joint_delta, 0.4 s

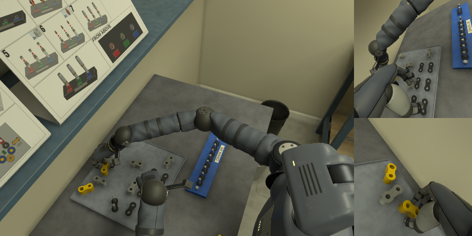R joints 79 32 -87 59 72 -47 19, 737 -225 30, 0 0 -100, 97 22 0, 18, tips 15 24 125, 16 70 126, 6 44 74, -10 40 66, -21 39 59. L joints 69 11 -59 103 61 -84 18, 470 -98 163, 0 0 -100, -47 88 0, 48, tips 15 -15 125, 24 -78 126, 6 -78 126, -10 -40 66, -21 -39 60. Torso joints 678. Base. Camera 291 345 1056, 16 -66 -74, -97 -24 1

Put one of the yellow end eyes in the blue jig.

R496498500496499504499494t500506500i500494500m500500500r500500500l501500499 L500500500500500500500501t500500500i500500500m500500500r500500500l500500500 B500500500
